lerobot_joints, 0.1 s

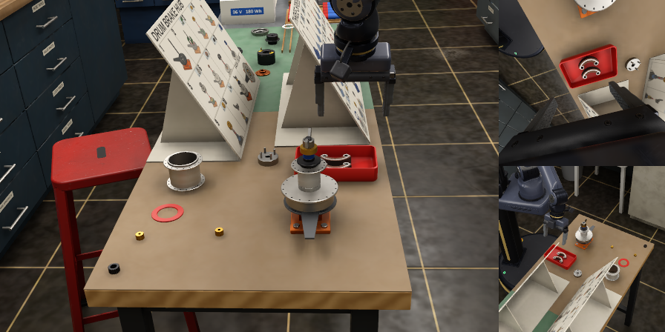R joints 50 32 92 -17 49 -110, 317 -387 132, -8 -26 -96, 94 -34 1, 101. Torso joints 518. Camera 682 545 573, -16 -86 -48, -97 22 -7
{"j1.pos": 50.1, "j2.pos": 31.7, "j3.pos": 92.0, "j4.pos": -17.5, "j5.pos": 48.9, "j6.pos": -109.5, "grip.pos": 92, "t1.pos": 517.9}

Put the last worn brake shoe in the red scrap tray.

{"j1.pos": 49.9, "j2.pos": 28.0, "j3.pos": 94.8, "j4.pos": -17.2, "j5.pos": 50.1, "j6.pos": -109.7, "grip.pos": 100, "t1.pos": 517.8}
